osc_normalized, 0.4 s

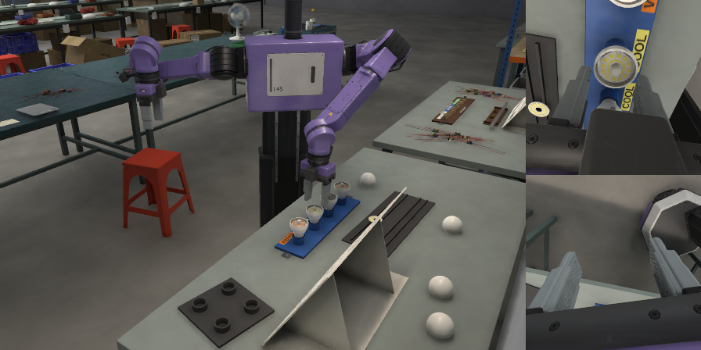R 310 -470 327, 0 0 -100, -97 24 0, 75. L 477 21 116, 0 0 -100, -68 -73 0, 49. Base. Camera 1653 -230 770, -90 7 -43, 8 100 -1

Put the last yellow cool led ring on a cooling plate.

[0.000, 0.000, 0.000, 0.000, 0.000, 0.000, -0.59, -0.025, 0.393, 0.041, 0.006, -0.001, 0.000, -0.04, 0.000, 0.000, 0.000]
